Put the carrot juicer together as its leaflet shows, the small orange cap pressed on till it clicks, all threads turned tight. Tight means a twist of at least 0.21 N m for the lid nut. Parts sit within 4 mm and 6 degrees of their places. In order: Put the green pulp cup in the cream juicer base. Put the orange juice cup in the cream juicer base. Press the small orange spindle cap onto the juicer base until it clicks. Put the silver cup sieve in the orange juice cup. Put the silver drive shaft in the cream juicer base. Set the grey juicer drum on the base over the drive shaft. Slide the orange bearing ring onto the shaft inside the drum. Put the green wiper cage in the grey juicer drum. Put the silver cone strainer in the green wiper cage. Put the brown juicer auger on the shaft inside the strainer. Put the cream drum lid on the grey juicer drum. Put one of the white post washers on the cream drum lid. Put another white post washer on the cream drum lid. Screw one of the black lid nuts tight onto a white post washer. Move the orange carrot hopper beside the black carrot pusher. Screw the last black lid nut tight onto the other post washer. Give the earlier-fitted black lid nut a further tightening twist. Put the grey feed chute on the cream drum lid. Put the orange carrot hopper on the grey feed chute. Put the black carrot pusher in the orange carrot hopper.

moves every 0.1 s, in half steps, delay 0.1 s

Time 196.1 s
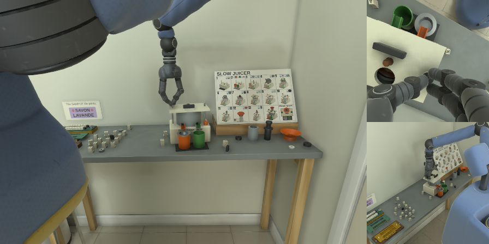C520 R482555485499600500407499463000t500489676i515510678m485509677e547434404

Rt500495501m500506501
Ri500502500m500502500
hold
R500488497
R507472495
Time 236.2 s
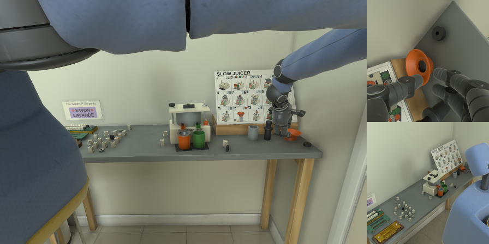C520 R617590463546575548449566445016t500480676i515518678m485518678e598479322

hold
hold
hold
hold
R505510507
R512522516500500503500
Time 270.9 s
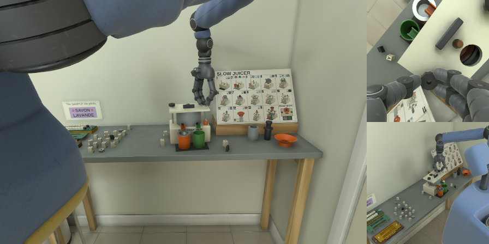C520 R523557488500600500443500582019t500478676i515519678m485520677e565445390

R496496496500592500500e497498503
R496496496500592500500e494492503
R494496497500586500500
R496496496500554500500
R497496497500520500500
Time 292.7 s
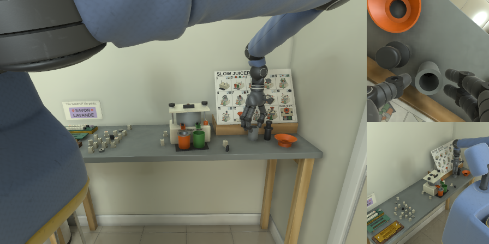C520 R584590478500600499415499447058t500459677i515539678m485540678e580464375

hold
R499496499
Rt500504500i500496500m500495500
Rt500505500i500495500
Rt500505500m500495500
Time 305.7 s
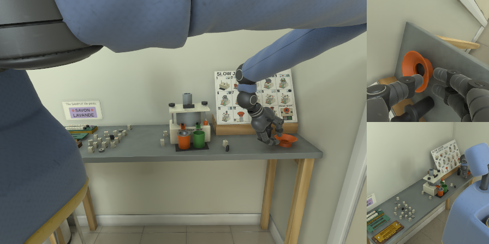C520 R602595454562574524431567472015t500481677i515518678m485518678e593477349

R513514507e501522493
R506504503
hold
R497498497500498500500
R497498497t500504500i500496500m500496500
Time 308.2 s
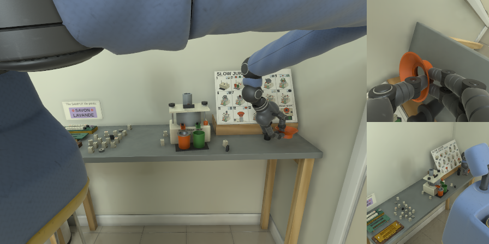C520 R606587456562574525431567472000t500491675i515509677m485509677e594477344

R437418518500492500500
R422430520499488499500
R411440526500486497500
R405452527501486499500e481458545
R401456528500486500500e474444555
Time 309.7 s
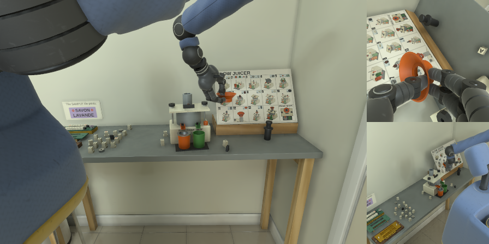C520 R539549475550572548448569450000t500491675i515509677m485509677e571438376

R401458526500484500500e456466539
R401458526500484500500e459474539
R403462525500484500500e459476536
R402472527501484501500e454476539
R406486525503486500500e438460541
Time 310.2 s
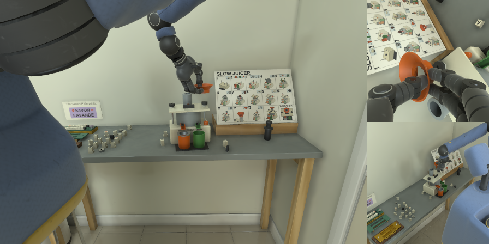C520 R513539482543572555456570444000t500491675i515509677m485509677e557425388

R424498520501488499500e445466536
R444504514500490500500e469490525
R473506505e496508510
hold
R500498497i500493498m500491496
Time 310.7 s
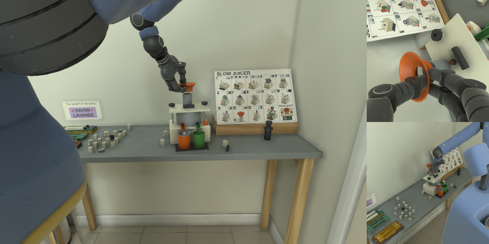C520 R496539487538571559461570440000t500491675i515509677m485509677e544419397

hold
hold
hold
hold
R496498499
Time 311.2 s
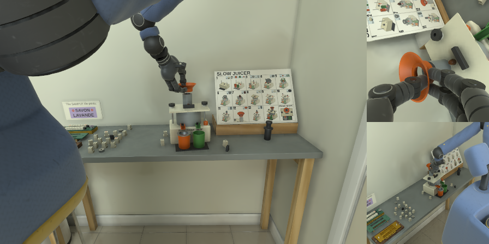C520 R496539487538571559461570440000t500491676i515509677m485509677e545419396

hold
hold
hold
R500504497
R500512497499500499500
R498518496
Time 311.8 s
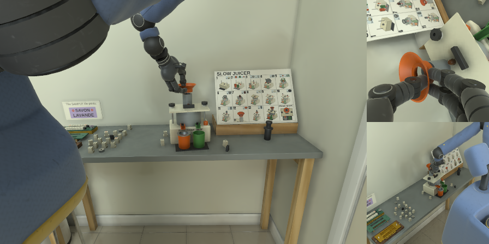C520 R496540487538571559461570440000t500491676i515509677m485509677e545419397

R497518497
R497514497
R496510499
hold
R497500497
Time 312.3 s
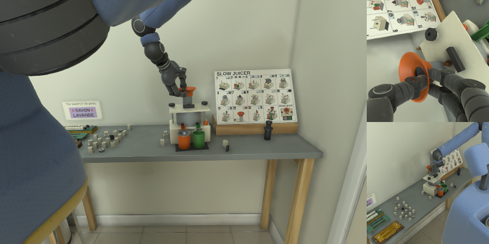C520 R496544487538572558461570440000t500491676i515509677m485509677e544422399

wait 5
R499498499
hold
hold
hold
Rt500504498i500497498m500496498
Rt500499500i500499500m500499500
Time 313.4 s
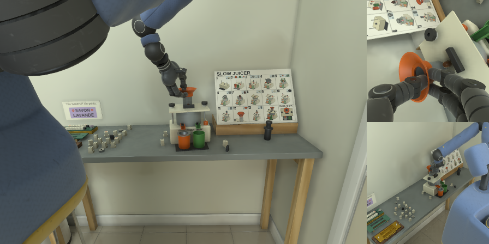C520 R497545487538572558461570440000t500491676i515509677m485509677e544422399

Rt500499500i500502500m500502500
Rt500498500i500503500m500503500
Rt500497500i500504500m500504500
Rt500492500i500509500m500508500
Rt500484500i500516500m500516500
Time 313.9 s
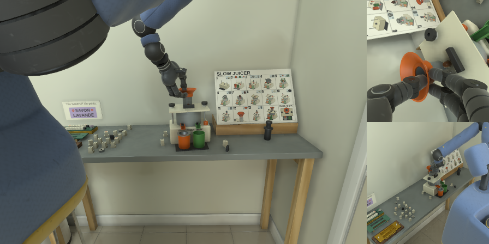C520 R497545487538572558461570440001t500488676i515511677m485512677e544422399

Rt500478500i500520500m500521500
Ri500517501m500517501
hold
Ri500505500
Rt500499501m500502500
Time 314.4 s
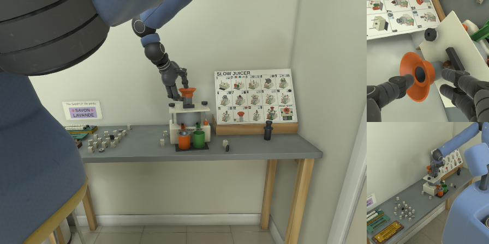C520 R497545487538572558461570440046t500464676i515533678m485533678e544422399

R497486497
R497466497
R500436497e506468470
R503408497499502501500e509454454
R528416496493506505500t500506500i500495500m500495500
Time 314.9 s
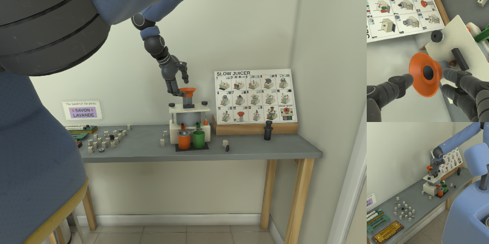C520 R497536487538572558461570440049t500463677i515535678m485535678e545419396

R570458491486512509500
R603498489484518512500m500495500e571528440
R613520489482520514500t500503499i500499500e568538446
R607530490482518514500t500500499i500499500e560542455
R603538489484518515500e555546461
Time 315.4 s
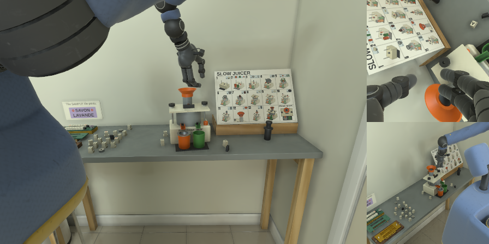C520 R519531485537582543447557437038t500470676i515531678m485530678e558418381

R599542487484518515500t500499500e551548465
R599544487484518515500e547550470
R601546487486518515500e543550471
R603548489488518516500e537548474
R600548489488516516500
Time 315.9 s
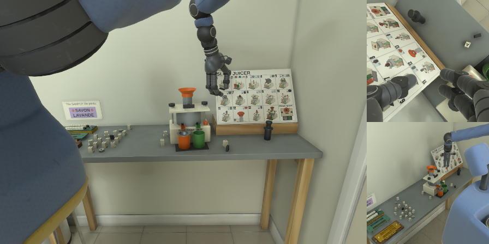C520 R546544481530592525430539440038t500469676i515530678m485530678e570429372

R600546489488516516500
R601546487488518516500
R603546489489518517500e521544495
R603548489489518517500e514540502
R601548487489518517500e510540507
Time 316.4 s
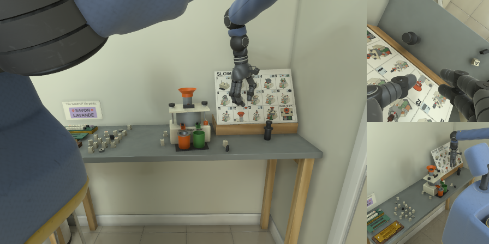C520 R573557479517598511416520449038t500469676i515530678m485530678e578441368

R600548486491516516500
R599546487492516517500
R587538491494514516500
R565528492495512512500
R538514494
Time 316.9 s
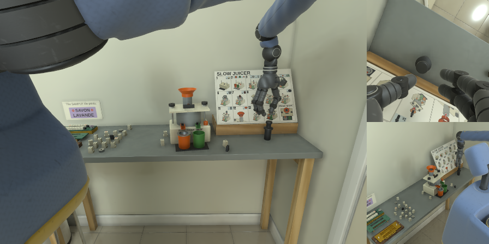C520 R598570476501600501408501460038t500469676i515530678m485530678e580451370

R513504495500502500500
R500496497
hold
hold
hold
R496512499
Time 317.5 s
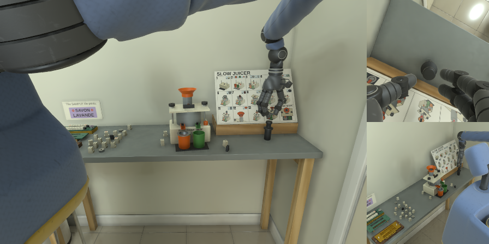C520 R602572476500600500407500462038t500469676i515530678m485530678e580454372

R494528500500502500500
R496540499e503546514
R497542500501500501500
R499534499
R499520499
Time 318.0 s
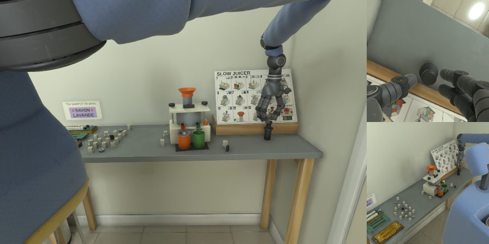C520 R601580476499600500407499463038t500469676i515530678m485530678e580460373

R496506499
hold
R497496497
Rt500503500i500496500m500496500
Rt500504500m500495500
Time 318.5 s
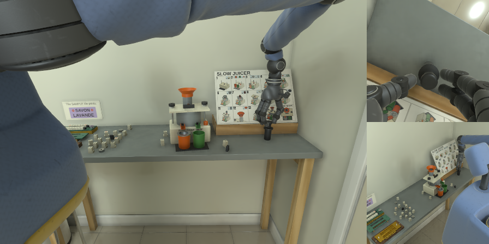C520 R601583476499600501407499463038t500469676i515530678m485530678e581462373

Rt500504500i500496500m500495500
Rt500504500i500496500m500495500
Rt500504500i500496500m500495500
Rt500504500i500496500m500495500
Rt500504500i500496500m500495500
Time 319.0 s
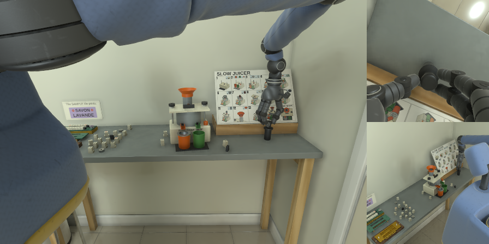C520 R601583476499600501407499463026t500475676i515524678m485523678e581462373

Rt500504501i500496501m500495500
Rt500504501i500496501m500495500
Rt500499500i500495500m500500499
Ri500494499m500500499
Rt500506498i500497499m500495499
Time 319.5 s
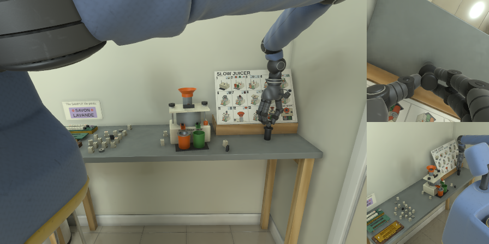C520 R601583476499600501407499463018t500478677i515519679m485519679e581462373

Rt500513496i500495498m500491498
Rm500492498
R497494497i500493497m500491497
R497486497t500511496i500492497
R499478499
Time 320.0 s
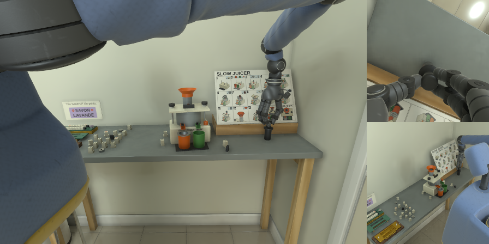C520 R601583476499600501407499463016t500480677i515518678m485518678e581462373

R497466500m500490496
R496460499
R496462499
R497472497
R497484497
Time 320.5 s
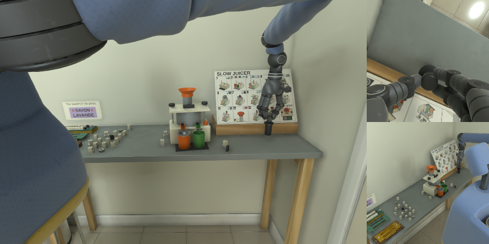C520 R601576476499600501407500463016t500480677i515518678m485518678e581459371

hold
hold
R483484501t500512496i500491497m500489496
R465470506
R441452511t500513496
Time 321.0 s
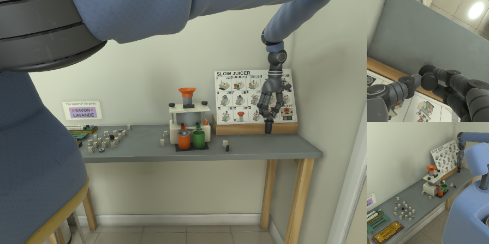C520 R600574476499600501407499463015t500480677i515518678m485518678e581458371

R424442512e485472516
R413434515t500514495i500490497m500488496
R409432517499500501500i500490496m500487495
R412432517t500515494i500489496
R412432517
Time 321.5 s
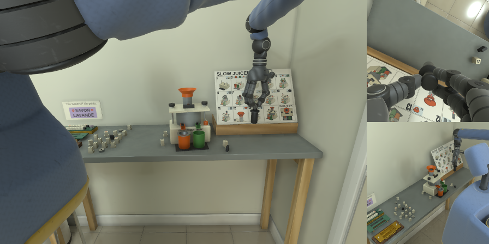C520 R582559480499600501407500463015t500480677i515518678m485518678e578450372

R412432517e470454527
R409432517e463442528
R410430515e463446528
R410432515e464458527
R412432517e456444527
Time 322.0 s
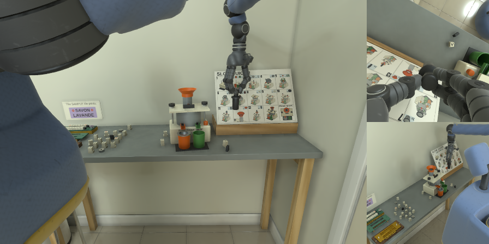C520 R559543484499600500407500463015t500480677i515518678m485518678e571437377

R413434515e456446527
R410430518e456452527
R410434515e449446526
R410432515e446444526
R410432515e452456526
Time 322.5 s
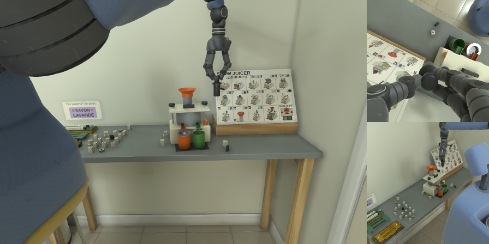C520 R536526489499600500407499463015t500480677i515518678m485518678e559422382

R406442517e455472532
R403462517499500501500e448470533
R405492518e446472535
R412516517e459492536
R434532510e482514532
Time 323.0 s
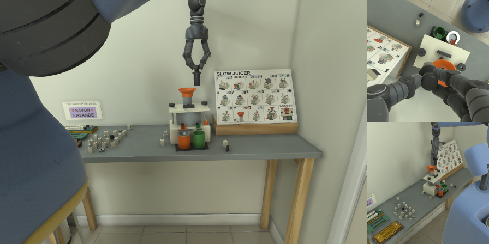C520 R512515493499600500407499463015t500480677i515518678m485518678e545410389

R459532506500500503500e495522523
R482518502
R493506499m500486494
hold
hold
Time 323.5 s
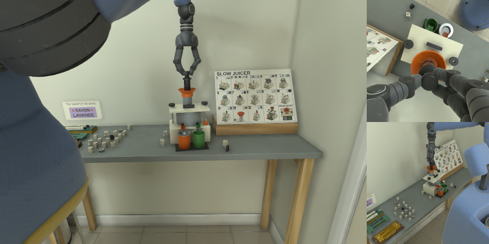C520 R503521495498600500407498463015t500480677i515518678m485517678e542412394

R496510499503500500500
R497524497
R498532496501500499500
R499532499
R496534499
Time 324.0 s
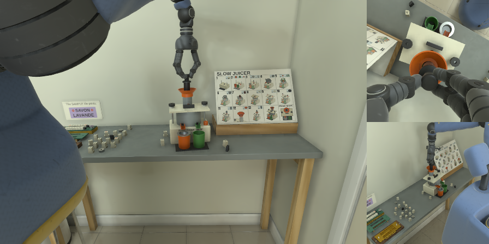C520 R502526495498600501407499463015t500480677i515518678m485517678e544415394

R496534499
R497532497
R497532497
R497528497e503516508
R497518497
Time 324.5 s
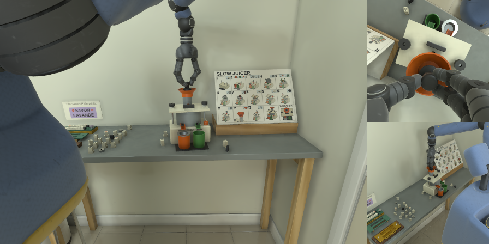C520 R502535495499600501407499463015t500480677i515518678m485517678e546420396

R496506499
hold
hold
Rt500511496i500492497m500489496
Rt500504499i500497499m500496499
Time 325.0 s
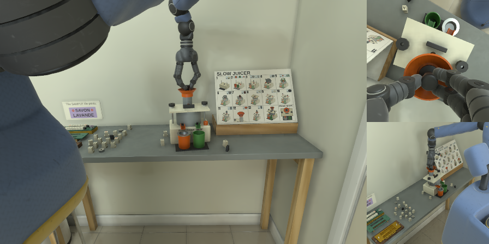C520 R502538495499600501407499463015t500480677i515518678m485517678e546421397

Rt500499500i500501500m500501500
Rt500498500i500502500m500502500
Rt500497500i500503500m500503500
Rt500496500i500504500m500504500
Rt500493500i500507500m500507500
Rt500495500
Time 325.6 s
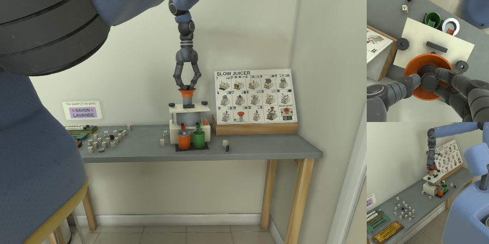C520 R502538495499600501407499463024t500475677i515522678m485522678e546421397

hold
Ri500501500
R499494499
R499476499t500501500
R498456493
R499444466
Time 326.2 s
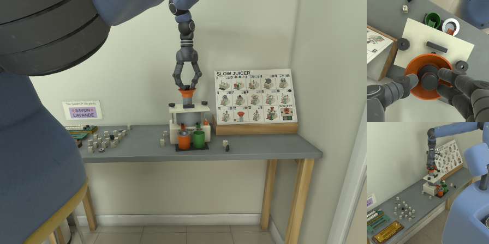C520 R502537495499600501407499463033t500471677i515527678m485527678e546420397

R499444434
R502452407e540474433
R504464392499498499500e544478426
R504470389e546486426
R503472394e544492429
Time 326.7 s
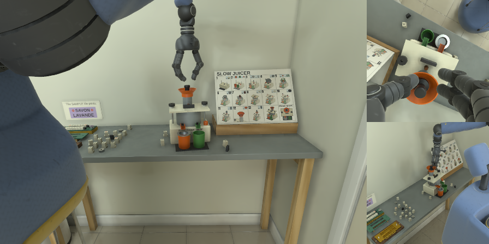C520 R504525478499600502407500462032t500472677i515527678m485527678e554413382

R502478415
R499486439
R497492468496500499500
hold
hold
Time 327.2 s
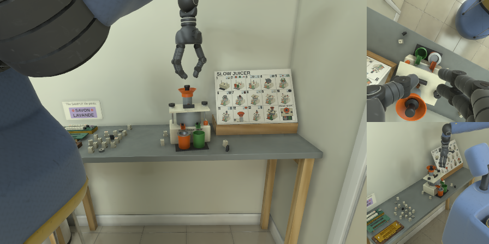C520 R505520459500600501408500462032t500472677i515527678m485527678e562411368

hold
hold
hold
hold
hold
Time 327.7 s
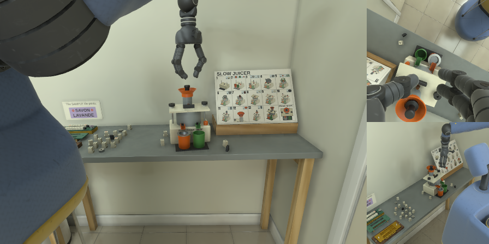C520 R505520459500600500408500462032t500472677i515527678m485527678e562411368

hold
hold
hold
hold
hold
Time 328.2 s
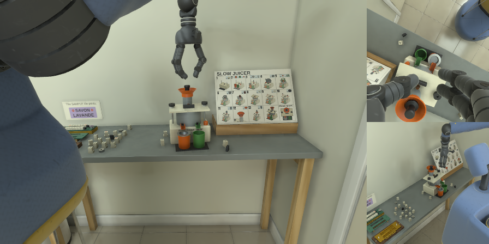C520 R505520459500600500408500462032t500472677i515527678m485527678e561411368

hold
hold
hold
hold
hold
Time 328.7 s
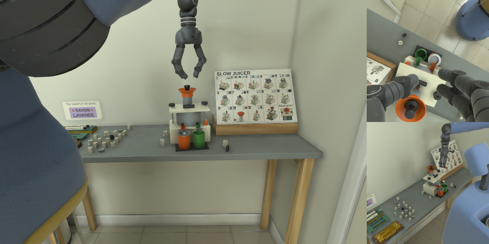C520 R505520459500600500408500462032t500472677i515527678m485527678e561411368

done
